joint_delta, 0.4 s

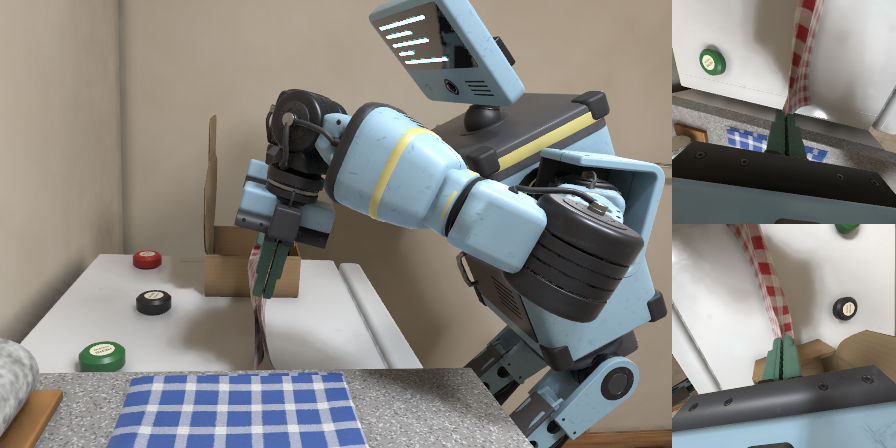R joints 127 -4 -80 72 83 -90 -12, 541 117 984, 21 14 -97, 98 -5 21, 2. L joints 122 58 -74 102 86 -98 -51, 547 331 985, 21 -1 -98, -98 6 -21, 2. Torso joints 353. Base. Camera 576 923 1225, -18 -95 -25, -98 16 9

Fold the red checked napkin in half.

R515495504485492497488498 L511493510489493499494498
